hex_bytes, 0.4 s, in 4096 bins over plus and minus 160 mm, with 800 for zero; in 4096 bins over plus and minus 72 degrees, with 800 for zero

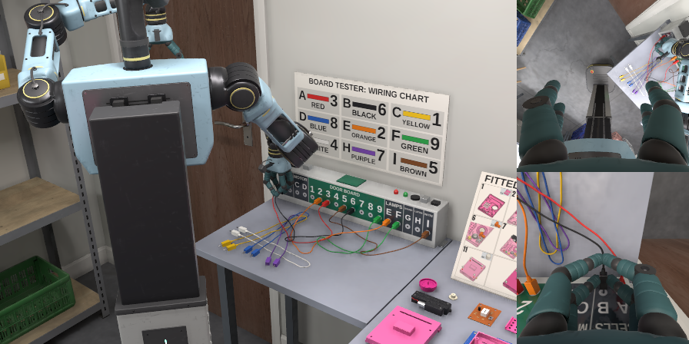R 24 869 1796, 0 100 -1, -76 1 65, 0, tips 19 -5 128, 19 5 128, -19 11 131, -19 -10 131. L -306 406 1702, 0 100 0, 99 0 11, 112, tips 19 66 131, 19 -66 131, -19 -66 131, -19 66 131. Base. Camera 936, -2 40 91, 100 5 0

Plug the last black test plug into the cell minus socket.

7F18008407FA804802F9B8007328718009218B880091B8BA8006E58BA800800800800800800000800800800800800800800800800800800800800800800
